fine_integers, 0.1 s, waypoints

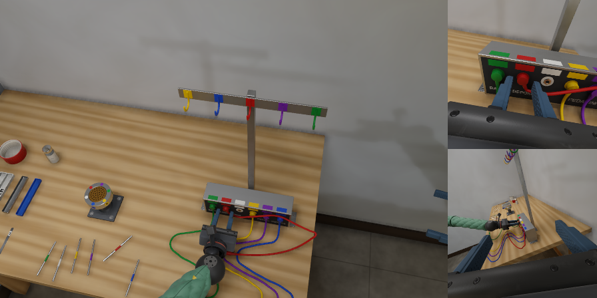R 658 -75 1092, 39 91 -13, 92 -40 -5, 110. L 777 468 827, 95 -16 -26, -18 -98 -8, 34. Camera 207 385 2044, 56 6 -82, 3 -100 -6
65751,-7500,109229,-16271,-10184,-13914,11000,77709,46779,82744,24367,-3022,18773,3362

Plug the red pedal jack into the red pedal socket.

65718,-7502,109246,-16260,-10182,-13933,11000,74949,47334,83767,24371,-3008,18786,3362
